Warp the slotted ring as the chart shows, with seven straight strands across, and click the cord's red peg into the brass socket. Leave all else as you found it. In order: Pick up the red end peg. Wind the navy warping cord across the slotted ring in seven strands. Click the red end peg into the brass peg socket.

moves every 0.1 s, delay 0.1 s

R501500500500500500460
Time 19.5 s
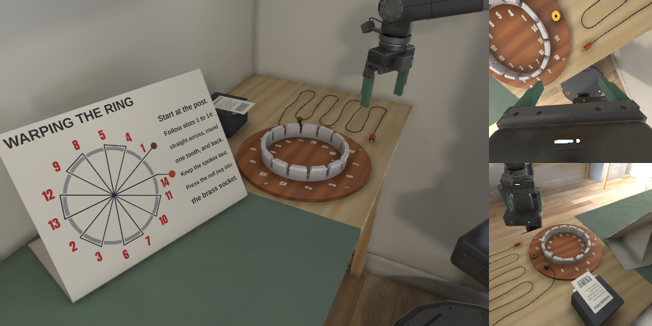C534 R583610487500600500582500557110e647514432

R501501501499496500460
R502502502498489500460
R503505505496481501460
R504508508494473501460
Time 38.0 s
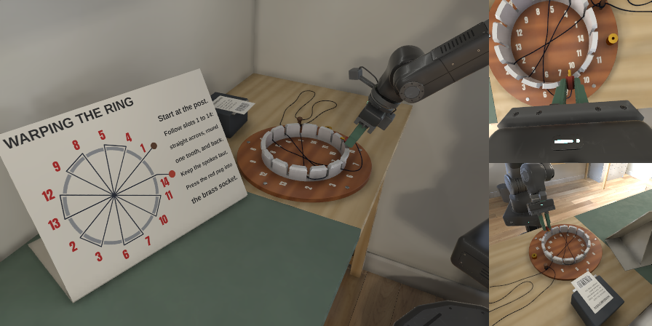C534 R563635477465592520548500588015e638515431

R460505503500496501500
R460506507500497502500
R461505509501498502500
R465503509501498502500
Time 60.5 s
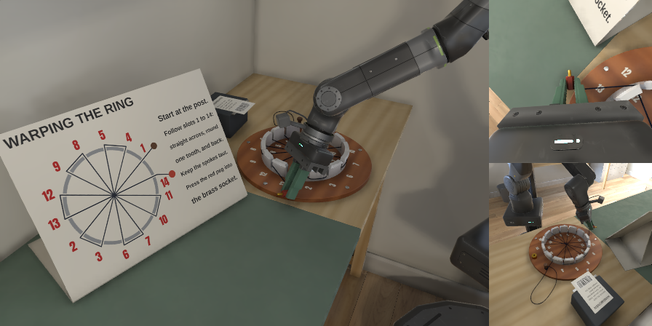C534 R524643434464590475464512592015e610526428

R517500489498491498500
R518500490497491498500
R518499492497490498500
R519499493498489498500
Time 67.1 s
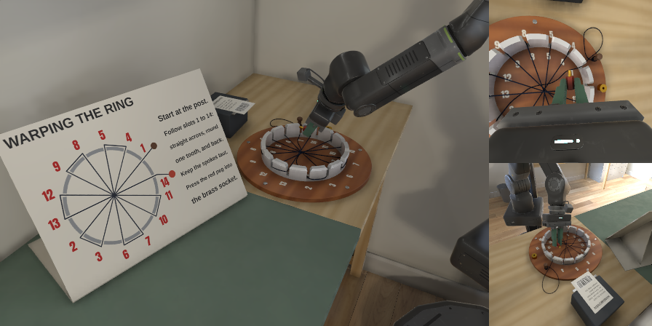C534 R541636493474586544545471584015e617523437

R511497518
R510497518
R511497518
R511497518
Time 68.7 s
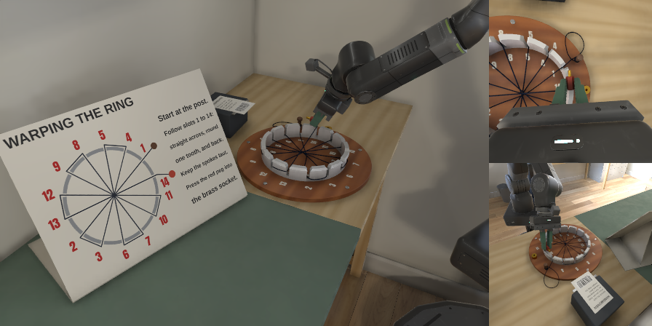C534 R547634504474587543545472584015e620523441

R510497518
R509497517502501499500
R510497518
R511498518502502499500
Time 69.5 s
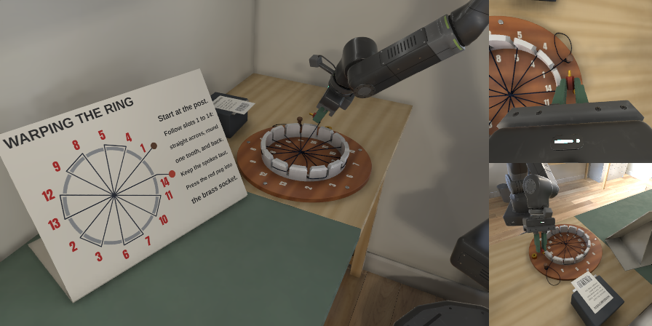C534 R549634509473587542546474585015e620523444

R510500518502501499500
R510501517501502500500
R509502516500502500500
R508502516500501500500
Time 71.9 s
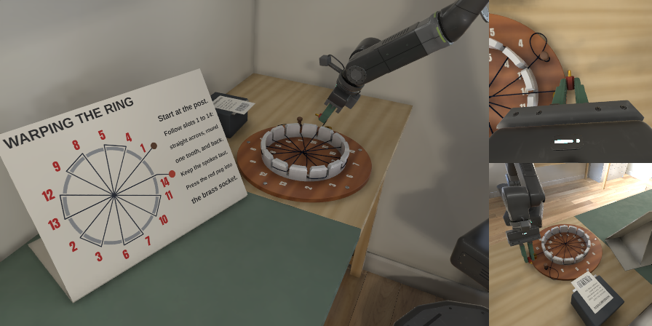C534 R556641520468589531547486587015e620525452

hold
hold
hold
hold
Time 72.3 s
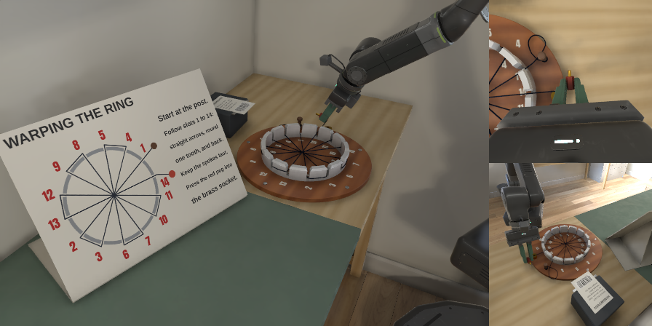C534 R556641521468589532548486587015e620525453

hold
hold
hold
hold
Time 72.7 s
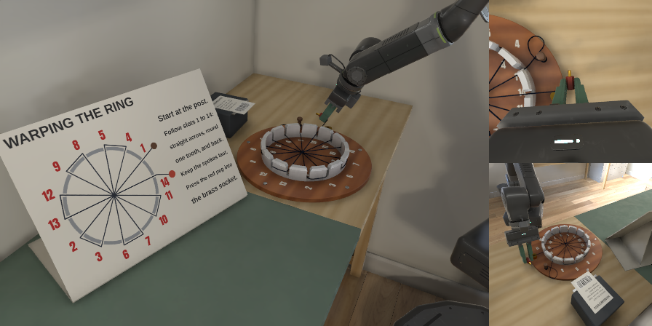C534 R556641522468589533548485587015e620525453

hold
hold
hold
hold
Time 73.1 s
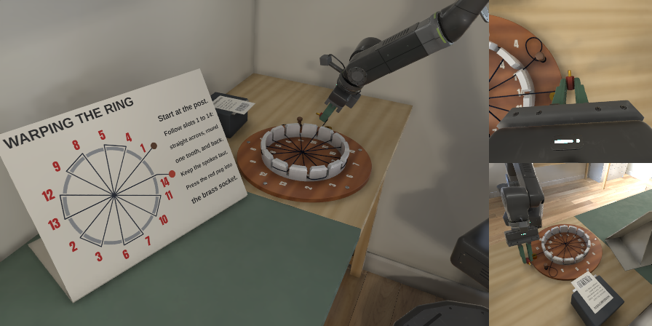C534 R556641522469589533548485586015e620525453

hold
hold
hold
hold
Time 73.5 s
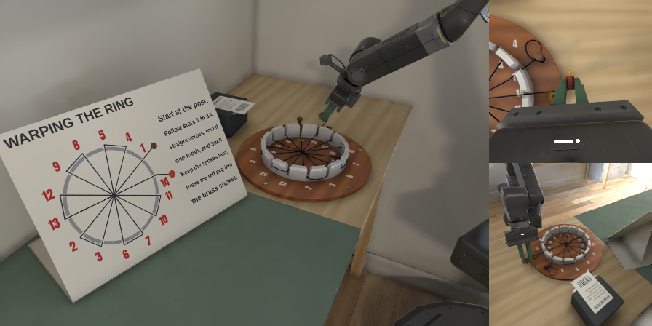C534 R557641522469589533548485586015e620526453

hold
hold
hold
hold
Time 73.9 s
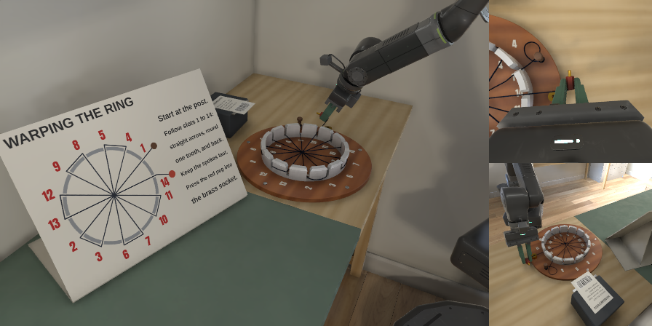C534 R557641523469589533548484586015e620526453

hold
hold
hold
hold
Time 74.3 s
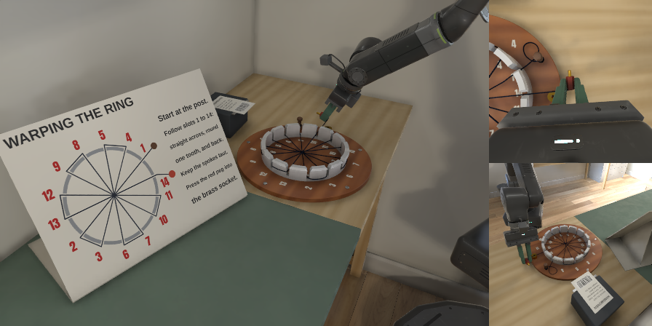C534 R557641523469589534548484586015e620526453

R501499501
hold
hold
hold
R501499499495504501500
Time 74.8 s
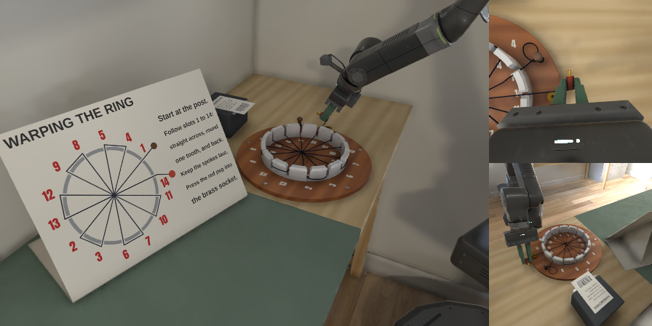C534 R557641523469589534548484586015e620526453

R500498496489509502500
R499498493482515502500
R498497490476518503500
R498497489474520504500
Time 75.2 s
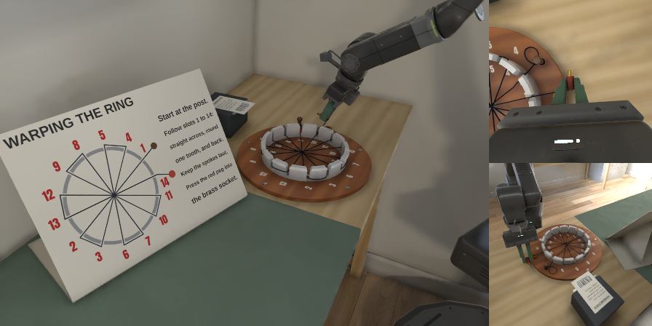C534 R556641520471594517565506576015e620526455

R498497489473520504500
R499498490473520503500
R500498491473521503500
R501498493473521503500
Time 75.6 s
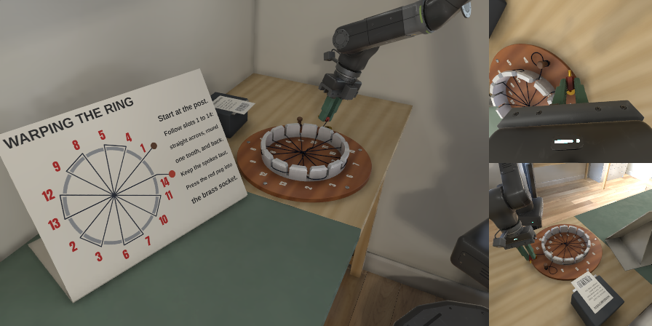C534 R556640516468594490583533545015e619529462

R501498495474520504500
R502497497474521504500
R503497497474521504500
R503497497473520504500
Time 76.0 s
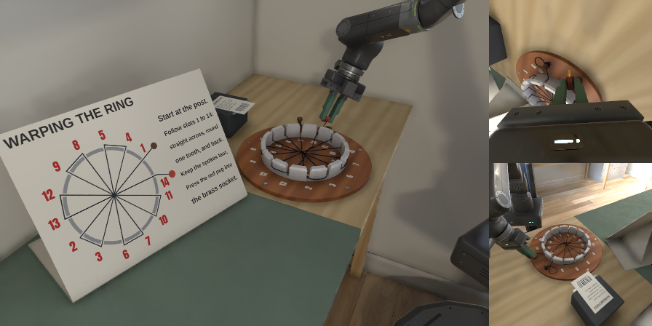C534 R556639515458585469588546508015e620532468

R503498496473520503500
R502497496474521503500
R502497496474521503500
R502496496474521504500
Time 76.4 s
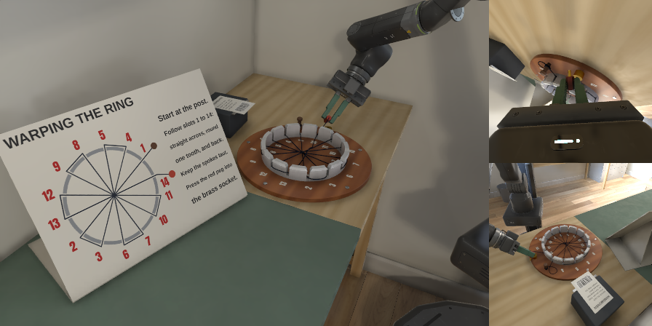C534 R557639513442568455581545463015e623535477

R502496496474520504500
R502496495474520503500
R502497496474521503500
R501497496475521503500
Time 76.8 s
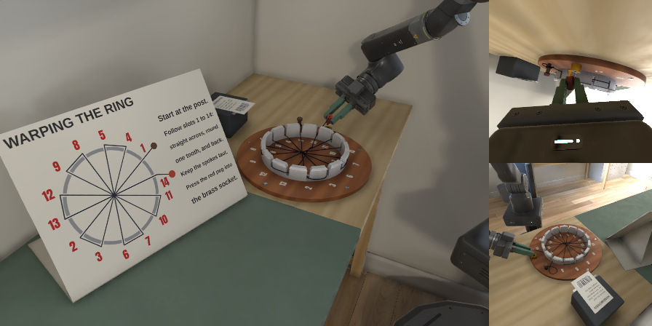C534 R557637512425546453562526427015e626538483

R501498496476519503500
R501498496482514503500
R501499497488510502500
R501499498494505501500
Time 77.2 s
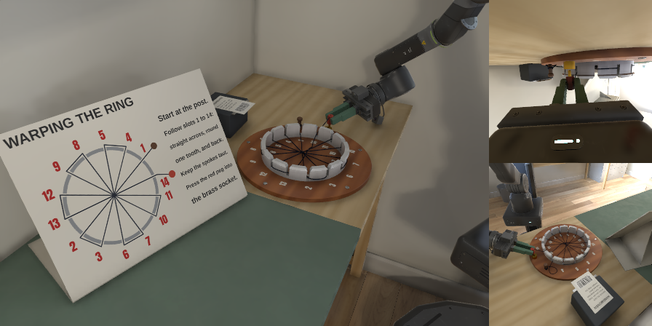C534 R558636511412529462541503409015e629539487

hold
hold
R500500499500500500500
hold
R499499499499500500500
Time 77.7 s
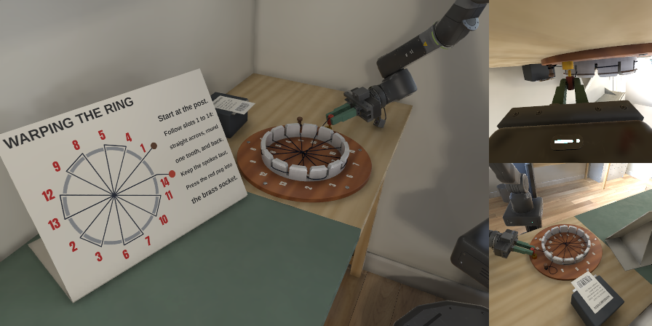C534 R558637511411528463538500408015e630539487

R498498500498500500500
R497499500498500500500
hold
R500501499
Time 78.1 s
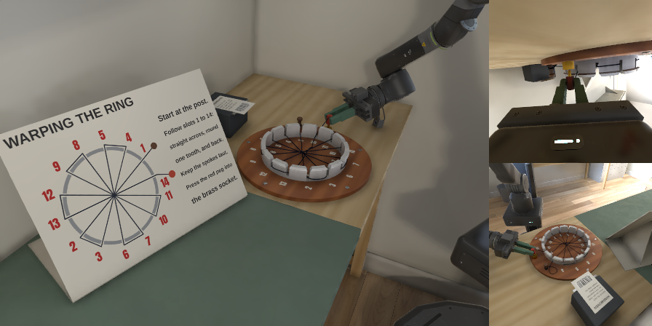C534 R557637511411527462538498408015e629540487

R501502499
R501503499
R500503499
R500504499
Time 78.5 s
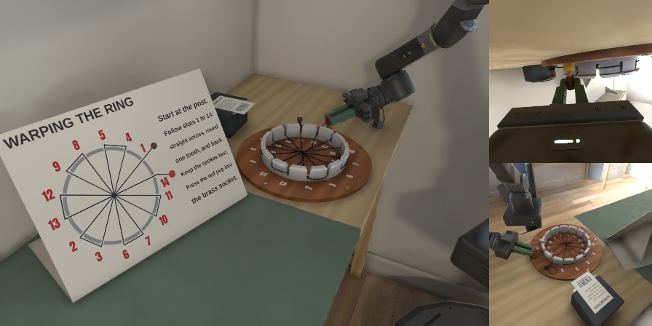C534 R557638511411527463538498408015e629541488

R500505499
R500506498
R500506498
R500506498
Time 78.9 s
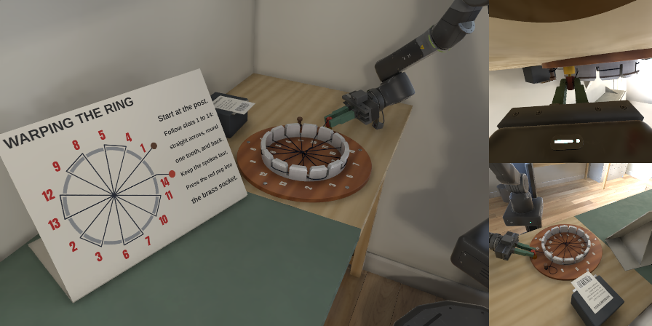C534 R557639511411526463538498408015e629542489

R500507498
hold
hold
hold
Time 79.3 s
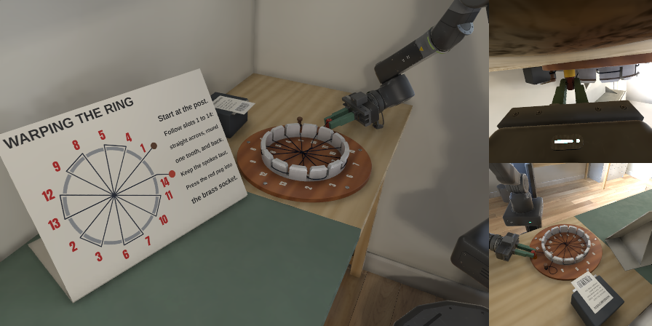C534 R557640511411526463538498408015e628542490

hold
R501501499500500499517
R503500499500500499521
R504499499
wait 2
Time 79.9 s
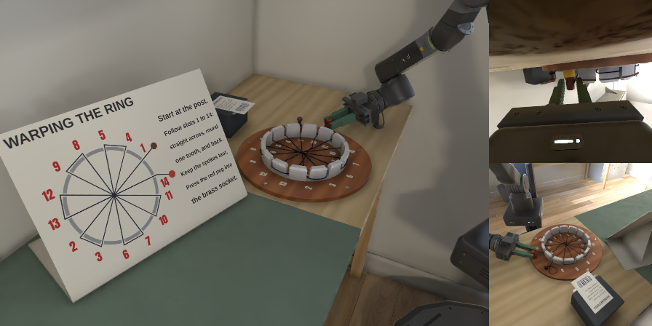C534 R558640511411526463538498408033e629542490

R502499500
R506496502
R511492504
R515484505
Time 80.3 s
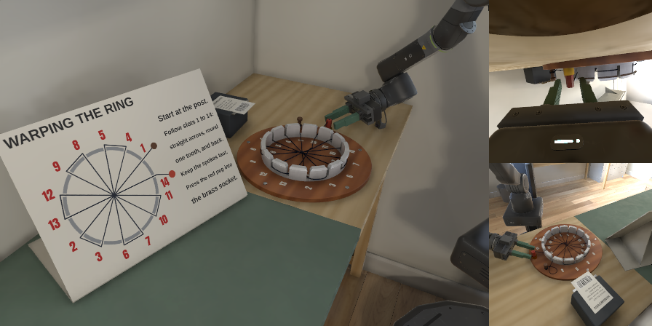C534 R559639512411527463538498408036e630542490

R516475506
R515465506
R513458505
R510454503
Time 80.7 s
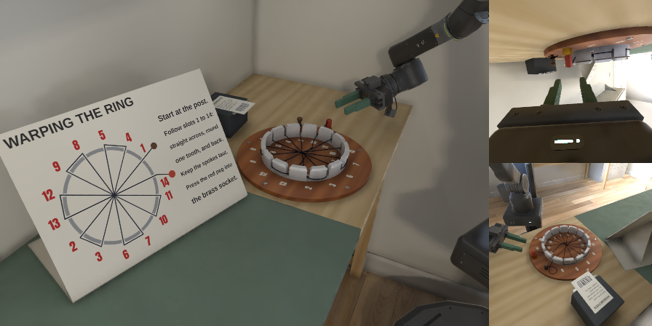C534 R567625515411527463538498408036e638533482

R507455502
R505463501
R503473500
R501485500
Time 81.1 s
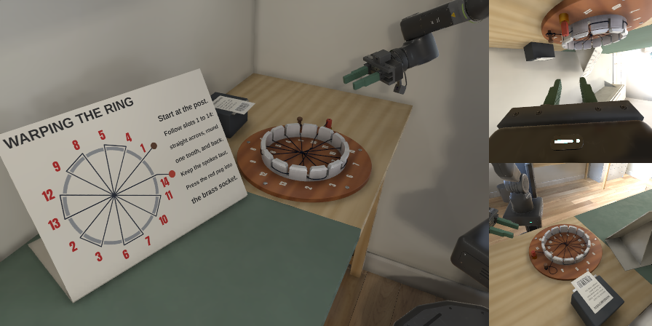C534 R569610515411527463538498408036e642528475

hold
hold
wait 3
R499499498
hold
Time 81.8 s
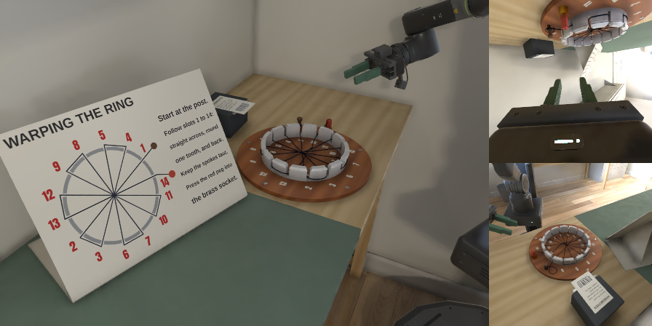C534 R569608516411527463538498408036e643526473

hold
hold
hold
hold
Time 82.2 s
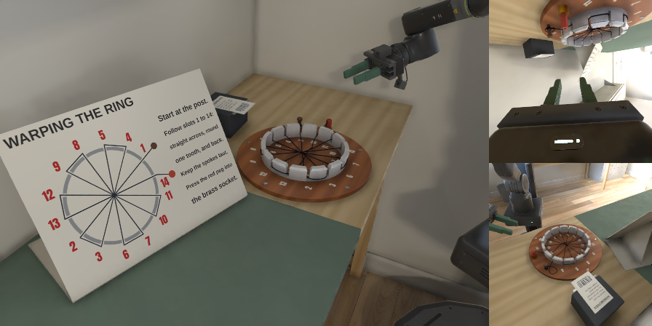C534 R568608515411527463538498408036e642526473

hold
hold
hold
hold
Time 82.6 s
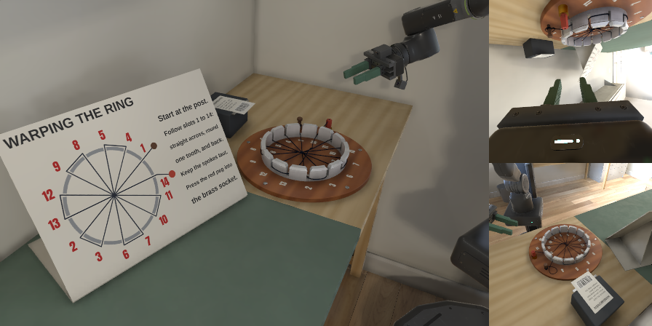C534 R568608515411527463538498408036e642526473

hold
hold
hold
hold
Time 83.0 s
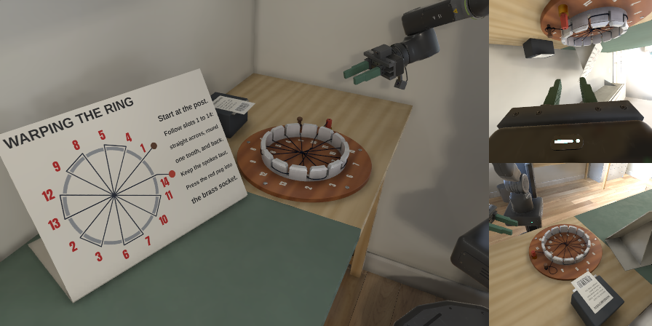C534 R568608515411527463538498408036e642526473

done
